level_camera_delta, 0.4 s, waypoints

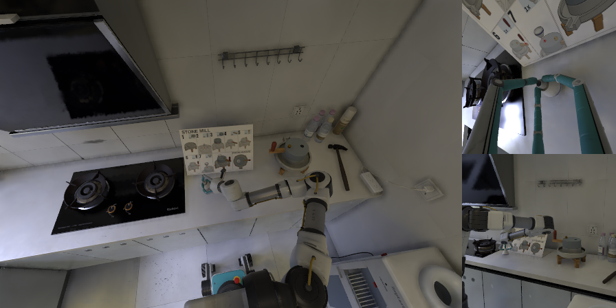R -161 970 471, -56 68 47, 53 73 -44, 15, tips 0 -10 197, 14 6 199, -14 5 199. Base. Camera 1028, 0 82 57, 100 0 0

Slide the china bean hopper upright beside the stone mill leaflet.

R501497500465500457485t500500500i492498498m508498498 B500500500
